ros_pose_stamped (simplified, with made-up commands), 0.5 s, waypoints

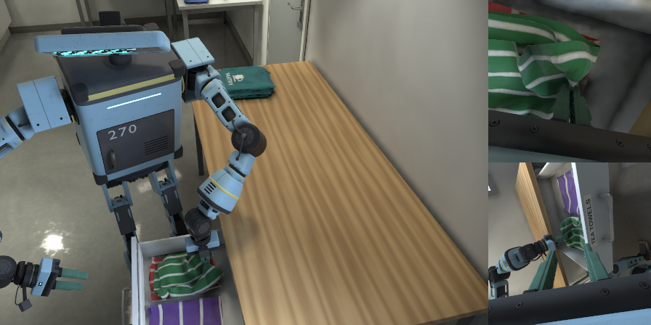R 398 -322 873, 26 83 -50, -15 -48 -86, 41. L 408 70 713, 2 6 -100, 32 95 6, 4. Base. Camera 1227 -267 1893, -66 40 -64, 51 86 0
right_pose: {position: {x: 0.3982, y: -0.3217, z: 0.8731}, orientation: {x: -0.857, y: 0.129, z: -0.076, w: 0.493}}
right_gripper: {position: 0.0410}
left_pose: {position: {x: 0.4083, y: 0.0699, z: 0.7127}, orientation: {x: 0.161, y: 0.986, z: 0.031, w: 0.006}}
left_gripper: {position: 0.0038}
base: {forward: 0.0000, left: 0.0000, turn_left: 0.000}

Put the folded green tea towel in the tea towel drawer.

right_pose: {position: {x: 0.3983, y: -0.3217, z: 0.8732}, orientation: {x: -0.857, y: 0.129, z: -0.075, w: 0.493}}
left_pose: {position: {x: 0.4102, y: 0.0774, z: 0.7223}, orientation: {x: 0.157, y: 0.987, z: 0.031, w: 0.005}}
left_gripper: {position: 0.0054}
base: {forward: 0.0001, left: 0.0001, turn_left: 0.000}
